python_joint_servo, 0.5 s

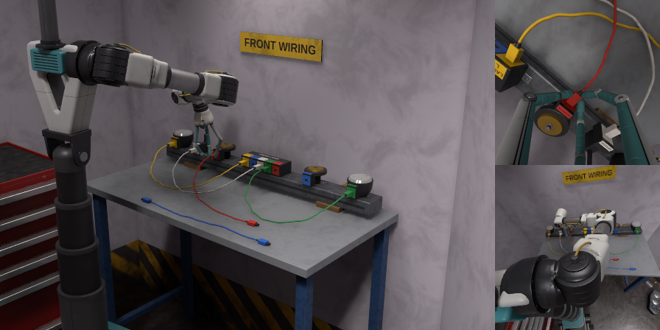R joints 71 31 -94 93 59 -77 -25, 647 -118 101, 21 -7 -97, -4 100 -8, 16, tips 0 -17 199, 11 9 198, -4 11 197. Torso joints 528. Base. Camera -1345 -1517 885, 81 50 -32, 52 -85 0
arm.servo_j([1.245, 0.534, -1.635, 1.630, 1.035, -1.344, -0.432])
arm.gripper.move(0.016)
arm.move_thumb(0.000, -0.017, 0.199)
arm.move_index(0.011, 0.009, 0.198)
arm.move_middle(-0.004, 0.011, 0.197)
torso.move(0.528)
base.move(0.000, 0.000, 0.000)

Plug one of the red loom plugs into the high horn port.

arm.servo_j([1.266, 0.589, -1.614, 1.757, 1.044, -1.416, -0.346])
arm.gripper.move(0.031)
arm.move_thumb(0.000, -0.025, 0.199)
arm.move_index(0.021, 0.013, 0.199)
arm.move_middle(-0.017, 0.015, 0.198)
